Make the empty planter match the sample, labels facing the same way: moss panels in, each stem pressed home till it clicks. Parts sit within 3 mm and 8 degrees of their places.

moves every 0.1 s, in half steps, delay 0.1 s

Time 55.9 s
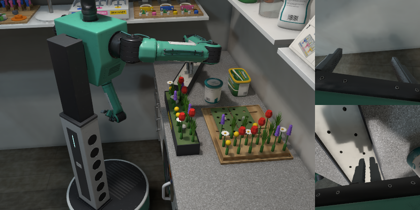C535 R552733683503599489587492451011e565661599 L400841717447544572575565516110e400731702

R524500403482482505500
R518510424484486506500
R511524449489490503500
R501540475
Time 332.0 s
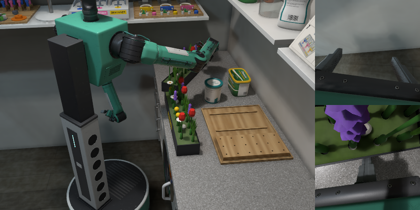C535 R578743732480589540549474583000e550684626 L401841717447544572575565516110e400731702

hold
hold
hold
hold
R493490502
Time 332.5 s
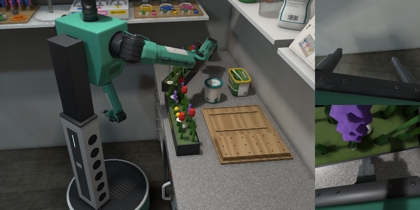C535 R576743734480589540547473584000e549684627 L400841717447544572575565516110e400731702

R504484493e503488503
R518472474499508502500
R527460456499518502534
R520450445498528501500
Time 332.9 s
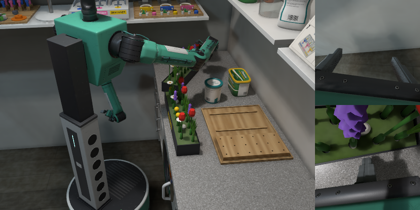C535 R577740732480589540549473583000e551682624 L400841717447545572575565516110e399731702

R505444441496534501500
R490440443495536503500
R480438448497536503500
R474438453497536503500
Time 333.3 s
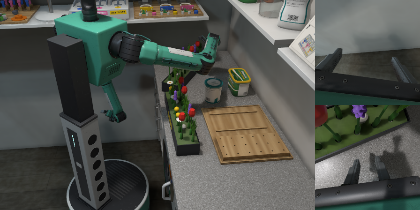C535 R580728720489590542568476570034e559679607 L400841717447544572575565516110e400731702

R470438454497536503500
R465438454497534503500e515474454
R460438457496534505500e513472464
R453436459496536505500
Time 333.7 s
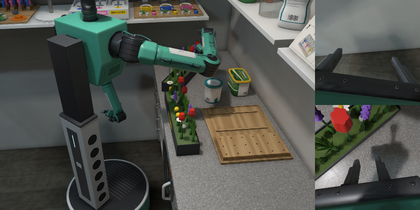C535 R573715709498590543585478549034e563674593 L400841717447544572575565516110e400731702

R451436461495536503500
R449440462495536503500
R444442465496536505500
R441448466496536505500
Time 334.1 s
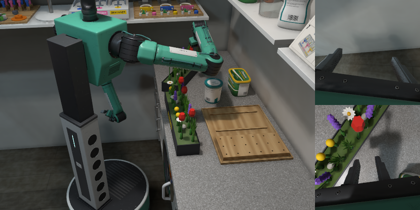C535 R563702700507591540595482524034e565669587 L400841717447544572575565516110e400731702

R441454468497536503500
R438460469497536503500
R433466472494534505500
R432474476496536505500
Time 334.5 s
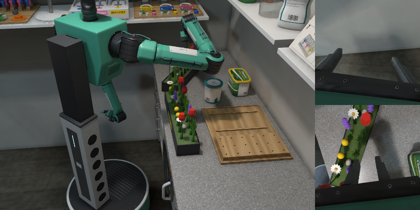C535 R551692693515592535599485497034e566666587 L400841717447544572575565516110e400731702

R433480479499536504500e500492529
R431484480501536504500
R428490481501536504500
R426496483501536504500e493502546
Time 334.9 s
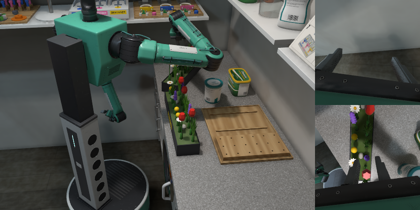C535 R536688687521593530595489470034e566665593 L400841717447544572575565515110e400731702

R423500484499536504500e496480549
R422504488499536504500e497464553
R424510488501536504500e495462553
R427516485500536506500e491460552
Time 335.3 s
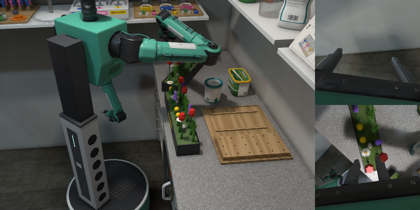C535 R520689684525594524583492445034e564661603 L400841717447544572575565516110e400731702

R436520483500536506500e491462545
R444526484501536504500e490466543
R451534482501534504500e492466535
R457548475501532504500e492482527
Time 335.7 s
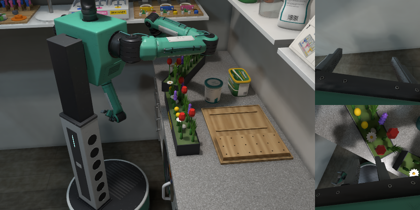C535 R506694681528594517565495424034e562653614 L400841717447544572575565516110e400731702

R467562472503528505500e492518514
R478580467503526503500e496546501
R492594462501526502500
R502600463501526502500
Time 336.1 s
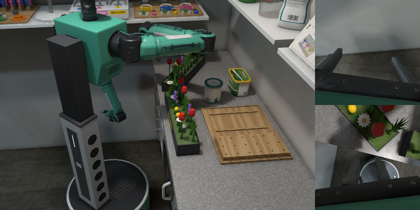C535 R499708675529595512546498411034e561655618 L400841717447545572575565515110e400731702

R509596469503524503500
R509586478501516502500
R508574486500510500500e497536480
R507568492e498528485
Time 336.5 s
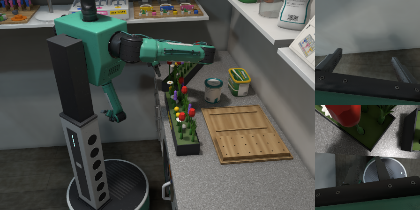C535 R501729669528596508530499405034e561669612 L400841717447544572575565515110e400731702

R505560497e497526489
R504544499
R502526501
R498512499
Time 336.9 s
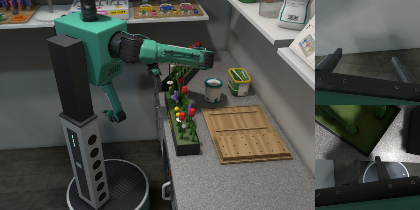C535 R503743668529595508528499404034e560675609 L400841717447545572575565515110e400731702

R498502499
hold
hold
R508500502
R520504504
